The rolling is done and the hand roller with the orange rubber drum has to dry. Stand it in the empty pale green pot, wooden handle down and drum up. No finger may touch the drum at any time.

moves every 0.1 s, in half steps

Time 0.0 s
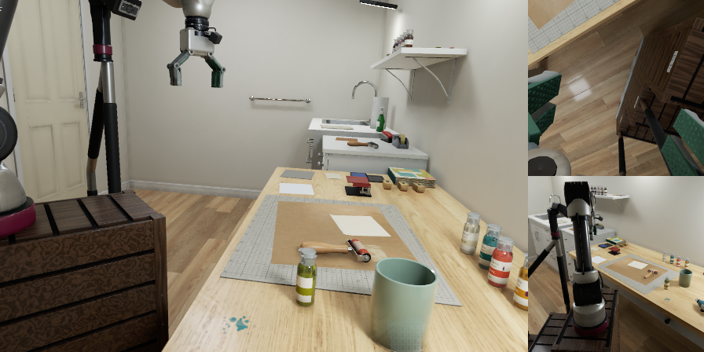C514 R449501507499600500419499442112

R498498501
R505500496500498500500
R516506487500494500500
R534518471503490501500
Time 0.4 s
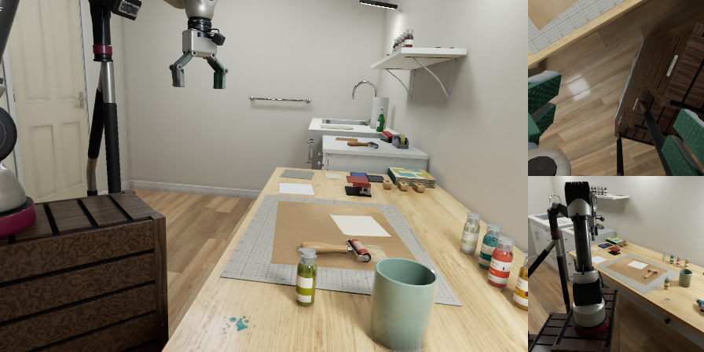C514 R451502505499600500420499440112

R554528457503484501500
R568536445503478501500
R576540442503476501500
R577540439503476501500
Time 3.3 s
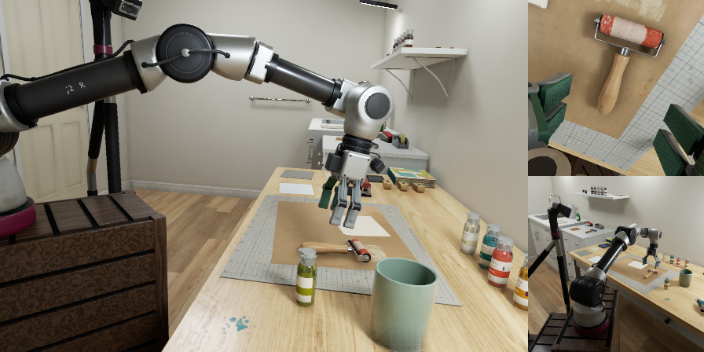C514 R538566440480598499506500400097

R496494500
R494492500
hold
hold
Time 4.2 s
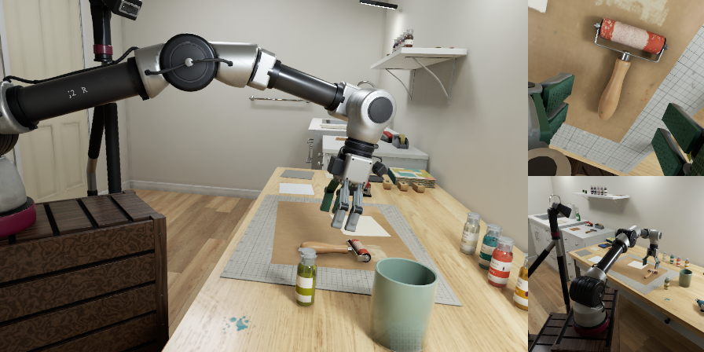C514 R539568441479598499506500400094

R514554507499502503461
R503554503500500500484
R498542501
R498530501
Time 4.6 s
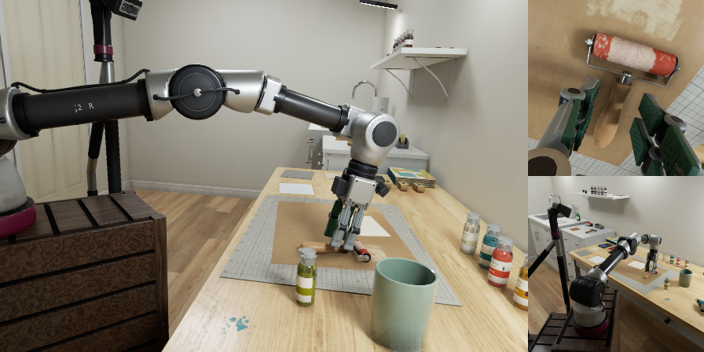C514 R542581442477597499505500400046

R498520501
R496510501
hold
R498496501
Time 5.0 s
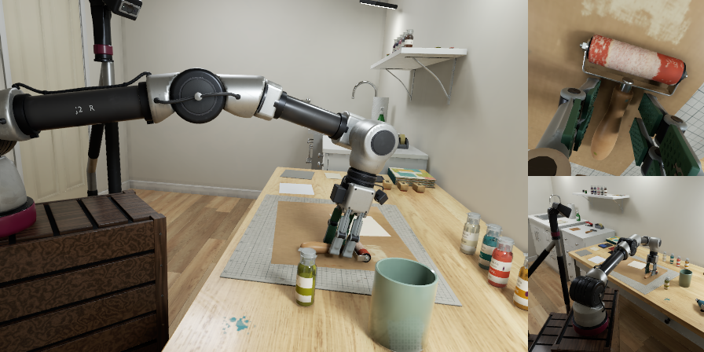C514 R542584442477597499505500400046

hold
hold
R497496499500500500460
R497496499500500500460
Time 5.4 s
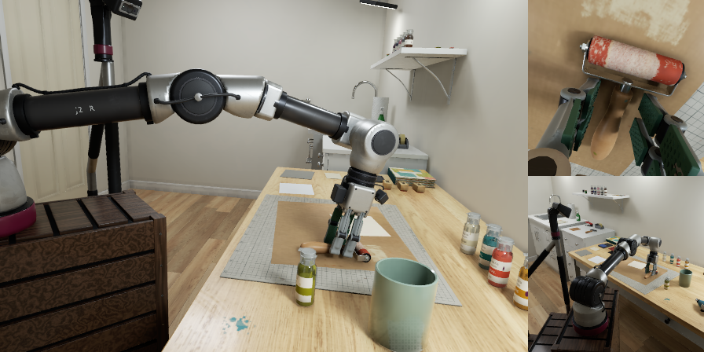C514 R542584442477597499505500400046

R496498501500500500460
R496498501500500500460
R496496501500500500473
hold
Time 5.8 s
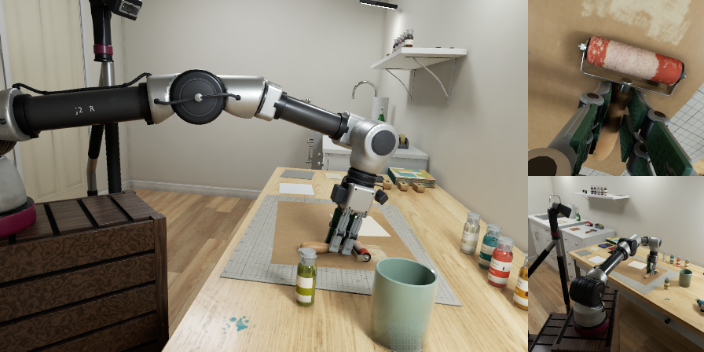C514 R542584442477597499505500400021

R497494499
R499482496499500498500
R499466496500500496500
R500436494501500491500
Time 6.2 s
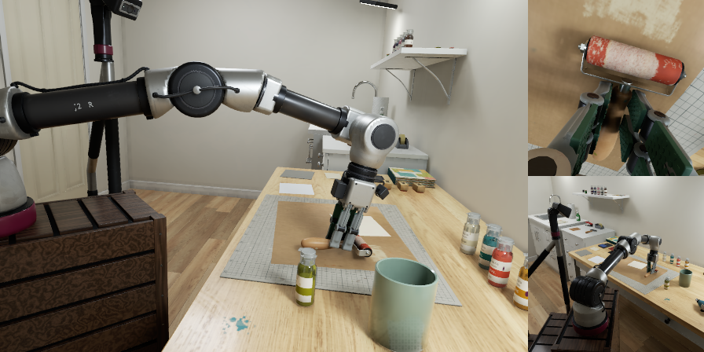C514 R542580441479598499505500400021

R499414487499498487500
R499400481500496483500
R500398474501494482500
R502400462502492478500
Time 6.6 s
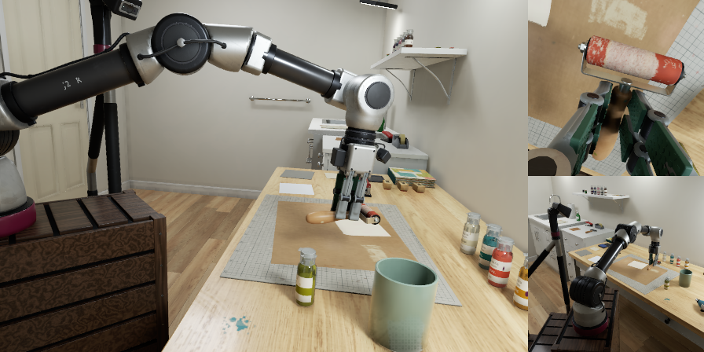C514 R542563437489599499508500400021

R502406452501490476500
R502416441502488473500
R504430429503486471500
R504446419505484470500
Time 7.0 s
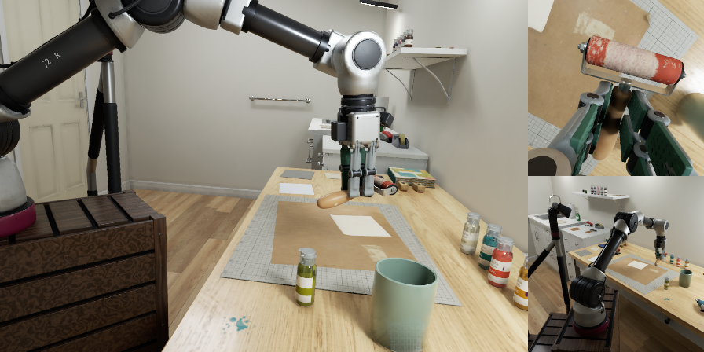C514 R544546425509600502517500401021

R504460412505484470500
R504474408507484469500
R503484406507482469500
R503490406508482471500
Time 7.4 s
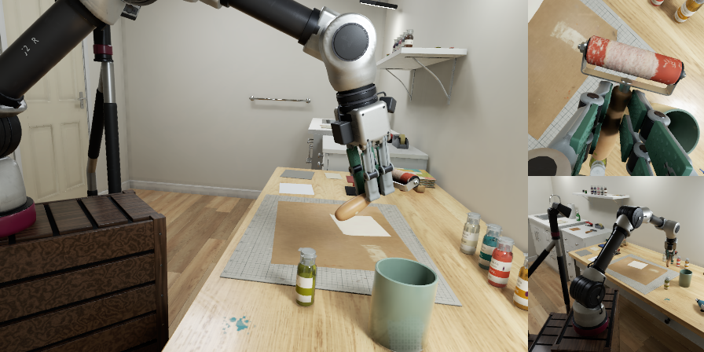C514 R546540403532594511532500405021

R502492415507484474500
R503492436505490481500
R499494460504494488500
R499496481
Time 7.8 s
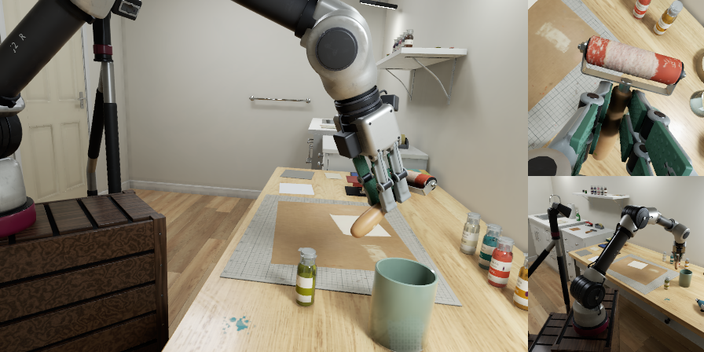C514 R547540391543589518538500408021

R498496494501498497500
hold
hold
R503494490502500495500
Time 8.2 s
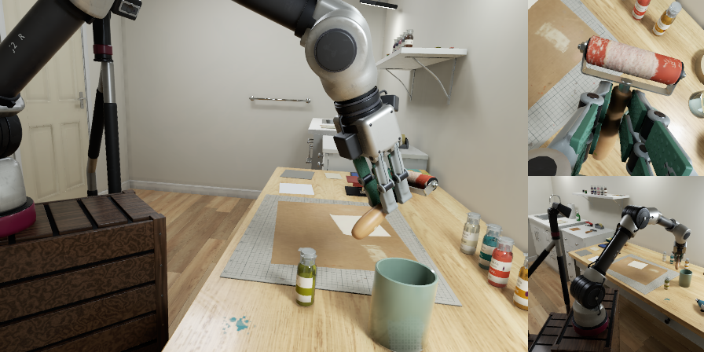C514 R547540390544588518539500408021

R510492477504500490500
R520492458508500482500
R527494444510500472500
R526512442513500469500
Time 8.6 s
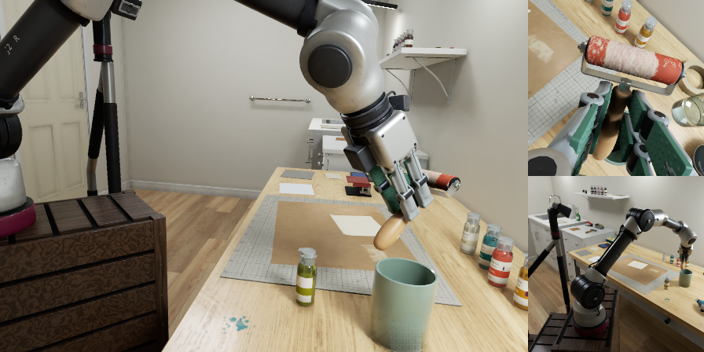C514 R551540382554581523539500408021

R518534449511500470500
R504554468509500475500
R492566486508500482500
R490564496506500487500
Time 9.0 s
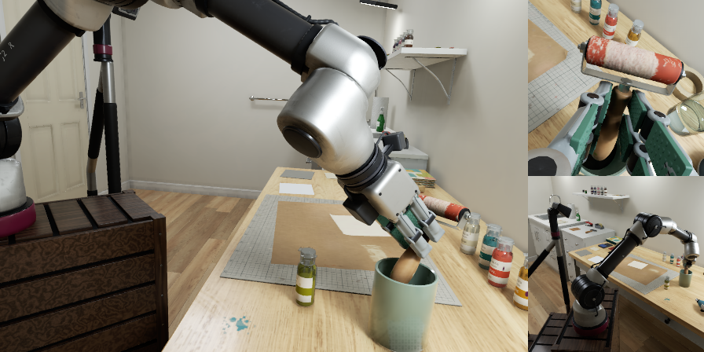C514 R554553375568567529539500408021

R490556497505500491500
R494544500502500495500
R496532501
R496520501
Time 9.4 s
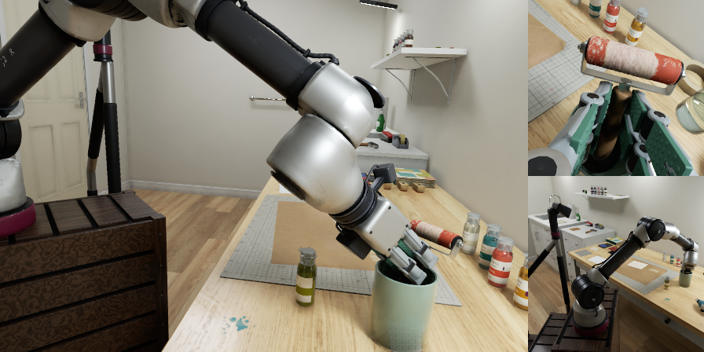C514 R553562375571564530539500408021

R498512501
R498502501
hold
hold
R498496501500500500510
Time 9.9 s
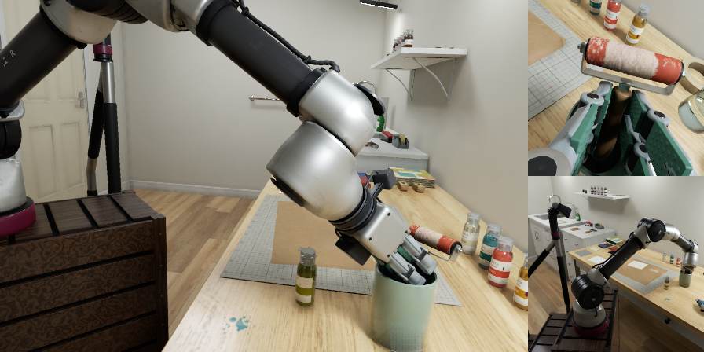C514 R553563375570564530539500408021

R498496501500500500504
hold
hold
R496496501500500504500
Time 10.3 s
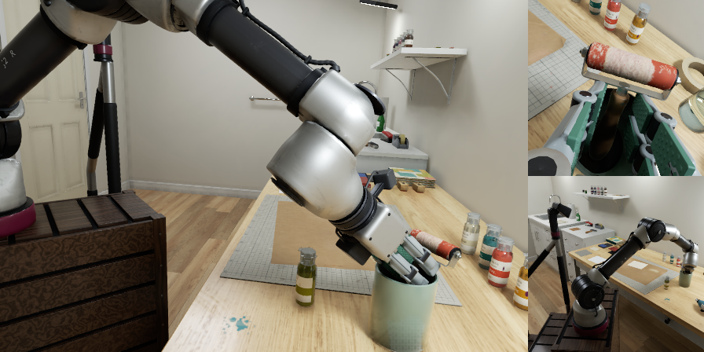C514 R553563375570565530539500408029

R494496500496500512500
R492496501491500521500
R493498499489500526500
R493498499486500529500
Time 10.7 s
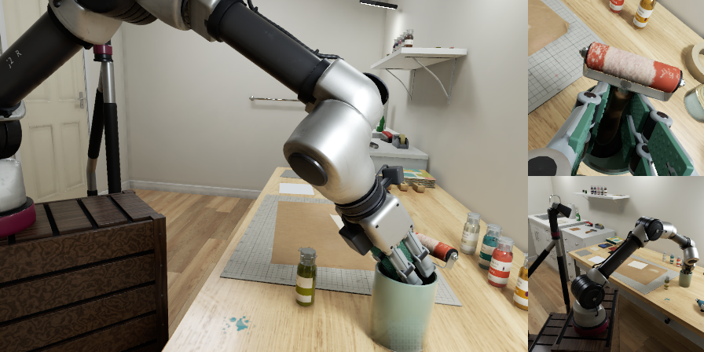C514 R552564375558577526539501408025

R491498499485500532500
R492496501486500534500
R495498498486502534500
R495498498486502529500
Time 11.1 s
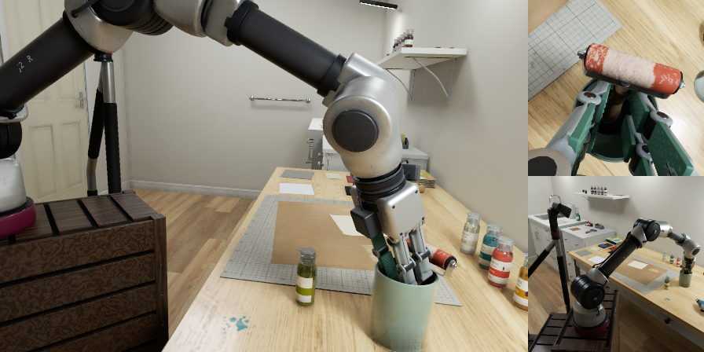C514 R551564374538591517539501408025

R496498500488500524500
R496494500491500516500
R496490500
R493478499
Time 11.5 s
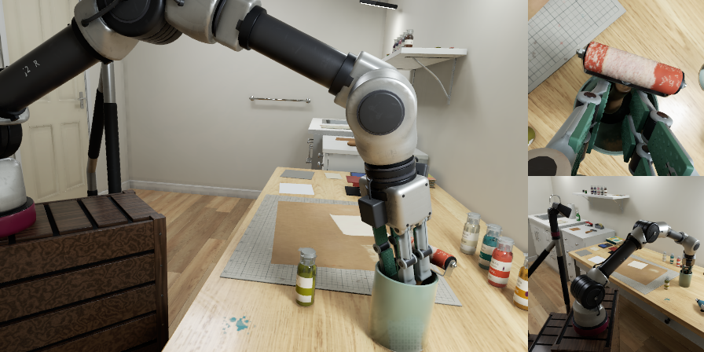C514 R550563374529595512539500408025

R488468498
R481456495500500500509
R470450490
R459444484500500500537
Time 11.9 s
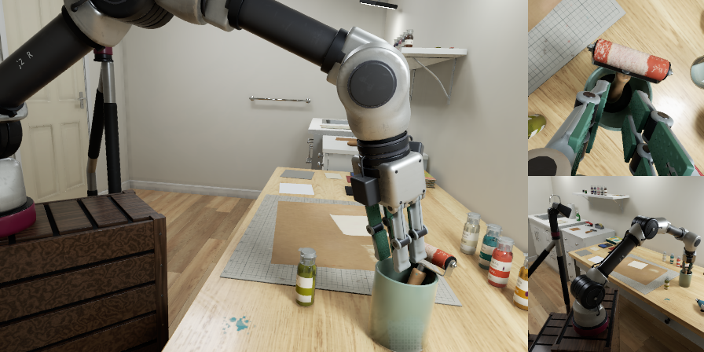C514 R547555373529595512539500408026

R451438481
R446436479501500502540
R444434479501500502535
R451442481500500500538
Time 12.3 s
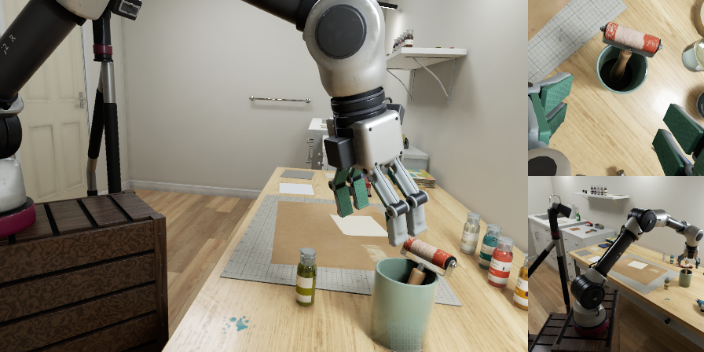C514 R535541367529595512539500408103

R464456486
R480476493
R490488497
hold
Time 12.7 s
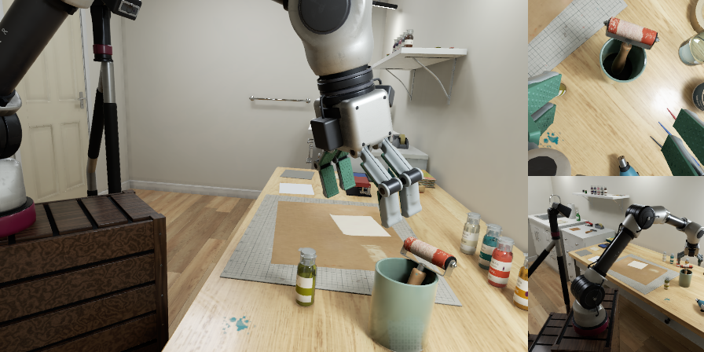C514 R531537366529595512539500408112

hold
hold
hold
hold
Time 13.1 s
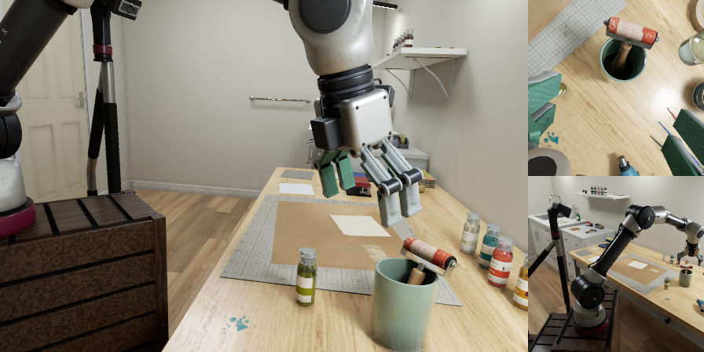C514 R531537366529595512539500408112

hold
hold
hold
hold
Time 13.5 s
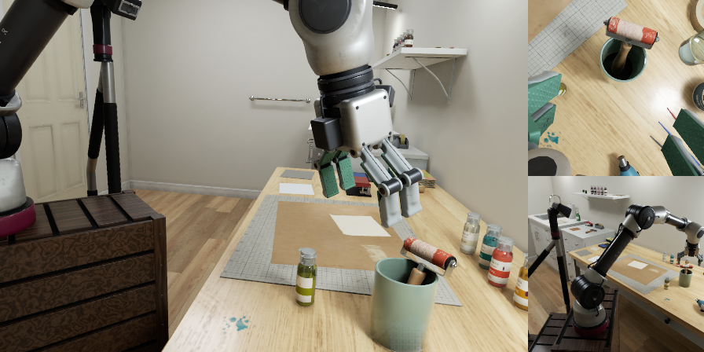C514 R531537366529595512539500408112

done
